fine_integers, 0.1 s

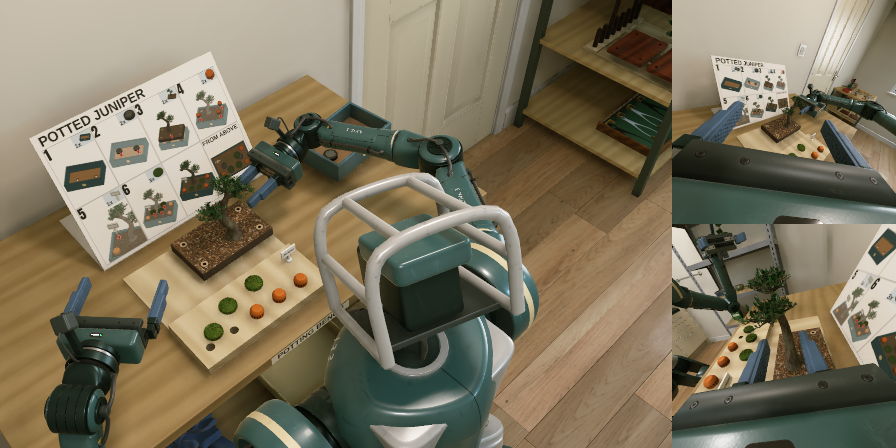R 570 -118 940, -9 98 -18, 100 9 -2, 42. L 405 229 1106, 66 -75 -7, -75 -66 4, 110. Base. Camera -284 447 1957, 48 -47 -74, -70 -72 0
56992,-11766,94027,-12740,-13771,-10395,4171,40452,22943,110622,17906,-7682,16411,11000,0,0,0

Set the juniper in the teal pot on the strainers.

56991,-11802,94092,-12750,-13784,-10395,4171,40458,22957,110656,17912,-7683,16411,11000,-16,-10,0
